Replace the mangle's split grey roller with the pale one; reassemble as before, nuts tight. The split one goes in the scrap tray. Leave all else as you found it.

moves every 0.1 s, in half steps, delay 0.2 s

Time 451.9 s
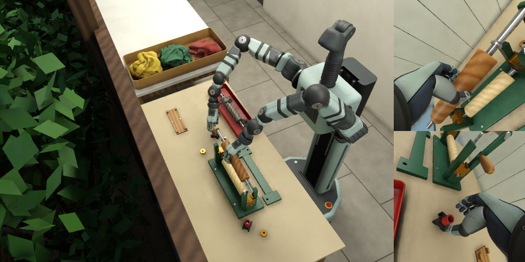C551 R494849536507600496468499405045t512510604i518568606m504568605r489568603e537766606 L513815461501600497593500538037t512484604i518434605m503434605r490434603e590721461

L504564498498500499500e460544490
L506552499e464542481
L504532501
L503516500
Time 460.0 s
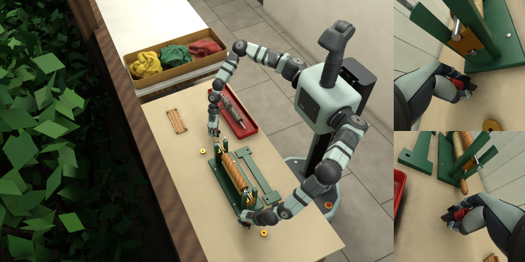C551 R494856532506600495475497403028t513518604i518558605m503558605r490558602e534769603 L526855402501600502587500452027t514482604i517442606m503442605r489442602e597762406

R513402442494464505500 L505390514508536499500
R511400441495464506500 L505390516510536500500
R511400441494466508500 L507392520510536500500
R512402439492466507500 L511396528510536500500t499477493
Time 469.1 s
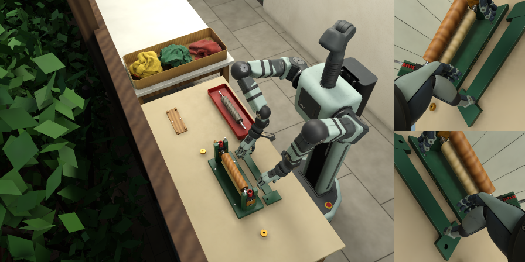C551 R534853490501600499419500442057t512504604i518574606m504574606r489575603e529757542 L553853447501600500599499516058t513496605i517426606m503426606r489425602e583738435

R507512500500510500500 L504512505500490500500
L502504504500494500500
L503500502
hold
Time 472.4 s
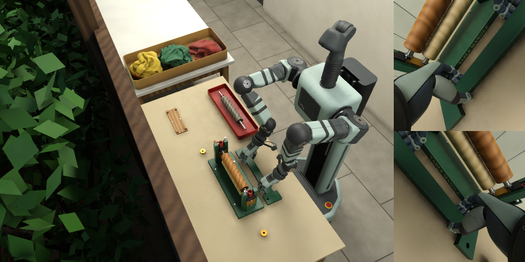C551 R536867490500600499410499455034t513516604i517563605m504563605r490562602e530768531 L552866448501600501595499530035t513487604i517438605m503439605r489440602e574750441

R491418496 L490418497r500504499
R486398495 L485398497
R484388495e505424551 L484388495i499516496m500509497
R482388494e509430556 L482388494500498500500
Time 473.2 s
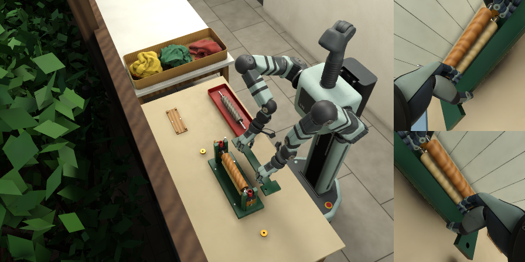C551 R531835487500600499411499455034t513516604i518563605m504563605r490562602e533744544 L547835446501600501595499531034t513486605i517439605m503440605r489440602e595721444

R454414481 L453414480499498502500
R431438472e497500518 L430440473
R419468468e486516502 L419468468498498499500
R421488469500498500500e487520491 L421486469
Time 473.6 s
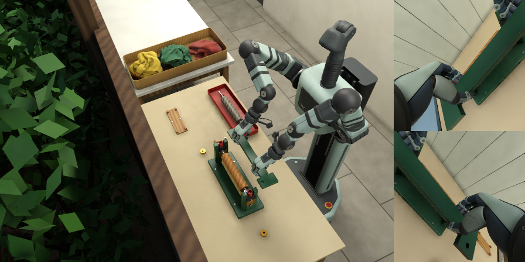C551 R524814485500600499411499454034t513516604i518563605m504563605r490562602e538734553 L540814443500600501595500531034t513486605i517439605m503440605r489440602e610712446

R439504475500498500500 L439504475
R460512483 L462514484
R485514494 L485516494
R498512499 L497512500
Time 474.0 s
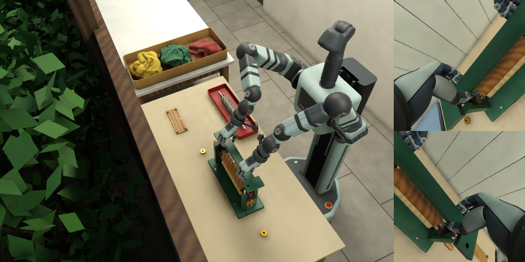C551 R508811478501600499411500454034t513516604i518563605m504563605r490562602e535737552 L524811437501600500595499532034t513486605i517439605m503440605r489440602e603716445

R503508502 L503506502
hold
L500498503
hold
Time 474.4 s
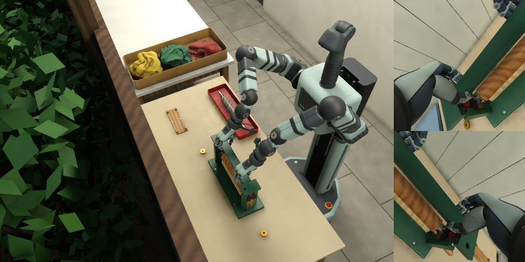C551 R505814477500600499411500454034t513516604i518563605m504563605r490562602e534740551 L522814436501600500595499532034t513486605i517439605m503440605r489440602e599719444

hold
hold
Rt500528491r500495499
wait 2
R504498501498500499500 L504498501
R507502500 L506500502498498499500
R506506502 L506502502
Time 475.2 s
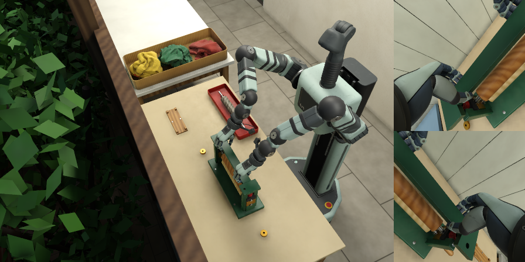C551 R505815477500600499411500454034t513516604i518563605m504563605r489562602e534740551 L522814436501600500595499532034t513486605i517439605m503440605r489440602e599719444

R503506502 L503504502
R502504501 L503504502
hold
hold
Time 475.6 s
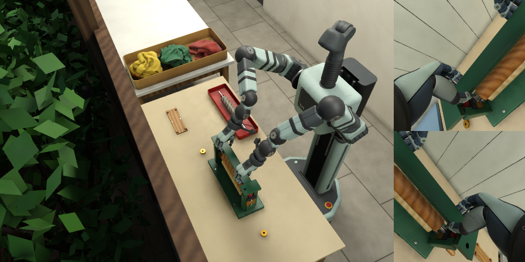C551 R506816477501600498411500454034t513516604i518563605m504563605r489562602e534741551 L522815436501600500595499532034t513486605i517439605m503440605r489440602e598719444

L502498501
hold
R503498502
R503500502 L503498502
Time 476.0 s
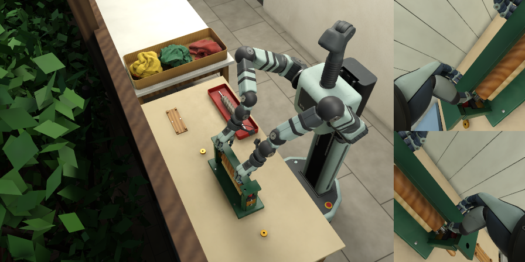C551 R505817477501600498411500454034t512516604i518563605m504563605r489562602e534741551 L522816436501600500595499532034t513486605i517439605m503440605r489440602e598719444

R503512502 L503510502
R502524501 L503524502499500502500
R502526501497500500500 L502526501
R502518501 L502518501
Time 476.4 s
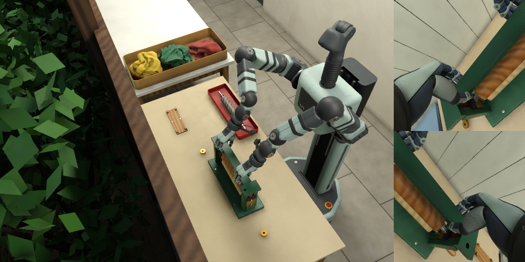C551 R506817477501600498411500454034t512516604i518563605m504563605r489562602e533741551 L522817436501600500595499532034t513486605i517439605m503440605r489440602e597720444

L503506502
hold
L503496502
hold
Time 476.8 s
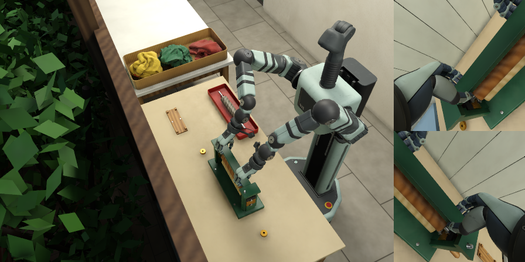C551 R505823477501600497411499454034t512516604i518563605m504563605r489562602e532744550 L522822436501600499595500532034t513486605i517439605m503440605r489440602e595722444

R502500501t500521494i500488498m500493498r500496499 L502500501t501477495i500512498m500507498r500503500
Rt500507499i500496500m500498500r500499500 L502498501t500492499i500504499m500502499r500501500
R503496502t500499500i500501500m500501500r500501500 L502496501t500501500i500499500m500499500r500499500
L502496501
R503496502i500501500m500501500r500501500 L502494501i500499500m500499500r500499500
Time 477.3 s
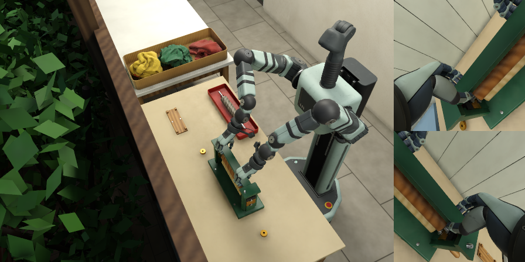C551 R505823477501600497411499454036t512515604i518564605m503563606r489562602e532744550 L522822436501600499595500532036t513487605i517439605m503439606r489440602e595722444

R502494501t500500499i500501500m500501500r500501500 L503494502t500500499i500499500m500499500r500499500
R502492501t500498500i500503500m500503500r500503500 L503492502t500502500i500497500m500497500r500497500
R502484501t500497500i500503500m500503500r500504500 L503486502t500503500i500496500m500495500r500494500
R499472504500498500500t500497500i500502500m500502500r500503500 L505474496t500501500
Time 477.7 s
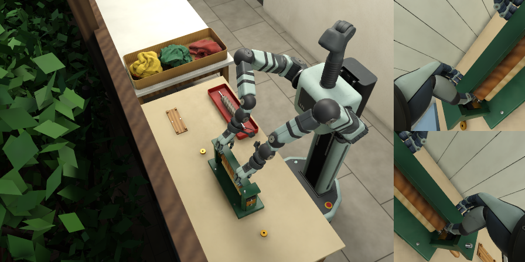C551 R505822477501600497411499454039t512513604i518566605m503565606r489563602e532743551 L522821436501600499595500532039t513489604i517437605m503438606r489439602e595722444

R483462523502488501500i500500499 L512460477t500499500
R464458543502478501500t500499500i500499500 L523452452t500498500
R446472560500468500500t500501500i500499500 L535462429500498500500t500498500
R436490567500464500500e484528593 L541482414
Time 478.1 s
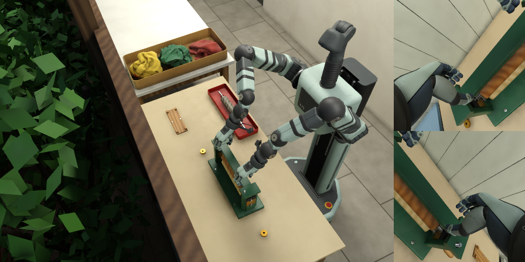C551 R503816480500600498414499449044t512511604i518568605m503567606r489567602e533741554 L523815433501600499595500532044t513490604i517433605m503433606r489433602e598719443

R437514565500462500500i500499500 L542510409500498500500t500499500
R443536557500462500500 L540536412500496500500e517526436
R454560546502462501500 L534562426
R467578535502462501500 L529580440500498500500
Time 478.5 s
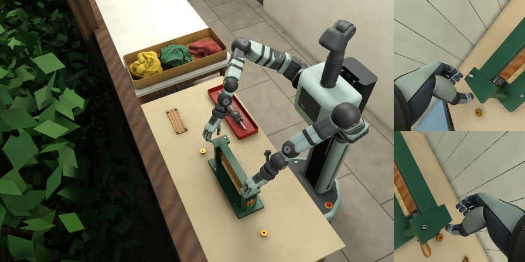C551 R490816493501600497430499429043t512511604i518567605m503567606r489567602e531745572 L531814415501600499594500534043t513489604i517433605m503433606r489433602e607718434

R473588530500462503500 L524590451502498501500
R473588527499464502500 L522592457502496501500
R475588527500464500500 L522592457
R477586525500464500500 L521588458500498500500
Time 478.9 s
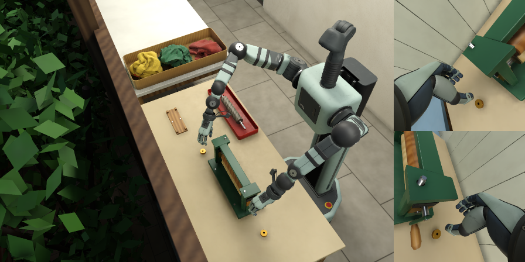C551 R482832500501600498451499413043t512511604i518567605m503567606r489567602e528755579 L537831403500600500594499535043t513488604i517433605m503433606r489433602e606727421

R478580523500466503500 L520582463500498500500
R480568520500470503500 L518570469
R485554517500476500500 L515556473499498502500
R489542515500482500500 L513544479
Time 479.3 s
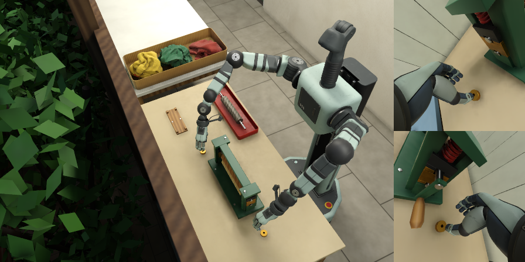C551 R477850505500600499475499403043t512511604i518567605m503567606r489567602e524766576 L541849395501600501593499537043t513488604i517433605m503433606r489433602e602740413

R495528511499488502500 L509530487500498500500
R497518508499492502500 L508518493
L501506498
L502502501
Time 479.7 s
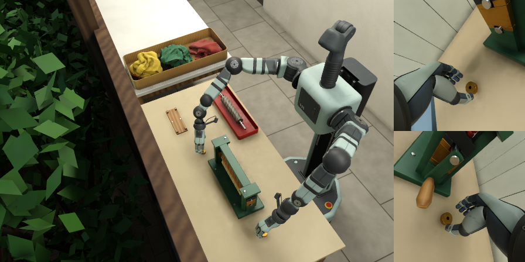C551 R475858508500600499487499401043t512511604i518567605m503567606r489567602e523773572 L543858390501600500592499538043t513488604i517433605m503433606r489433602e601748409

hold
R502498501
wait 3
R503518502 L502516501500500503500
R503534502t500502500i500498500m500498499r500498500 L504532501t500498500i500502500m500502500r500502500
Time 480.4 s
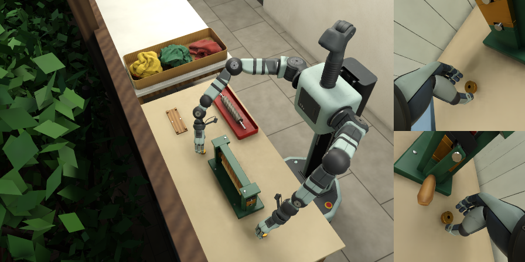C551 R474859508500600498488499401043t512511604i518567605m503567606r489567602e523774572 L543859390501600501592499538043t513488604i517433605m503433606r489433602e600749408

R504536501t500505500i500495500m500494499r500495500 L504534501t500495500i500505500m500506500r500505500
R501524498m500495500 L502524501
R502512501t500505500i500495500m500496500r500495500 Lt500495500i500505500m500506500r500505500
Rt500504500i500495500m500496500r500495500 L502502501t500496500i500506500m500506500r500505500
